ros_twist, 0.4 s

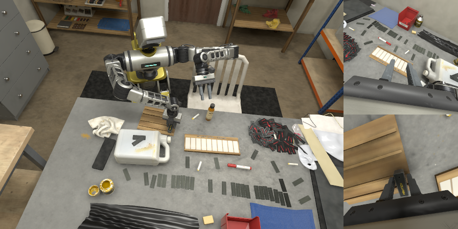R 397 68 728, 4 -2 -100, 50 87 0, 34. L 434 240 1003, 76 0 -64, 0 -100 0, 32. Base. Camera 1090 -158 1848, -56 18 -81, 25 97 4

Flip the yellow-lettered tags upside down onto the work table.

right_twist: {linear: {x: 0.000, y: 0.000, z: -0.006}, angular: {x: -0.01, y: -0.01, z: 0.01}}
right_gripper: {position: 0.039}
left_twist: {linear: {x: 0.000, y: 0.000, z: 0.000}, angular: {x: 0.00, y: 0.00, z: 0.00}}
left_gripper: {position: 0.032}
cmd_vel: {linear: {x: 0.000, y: 0.000}, angular: {z: 0.000}}
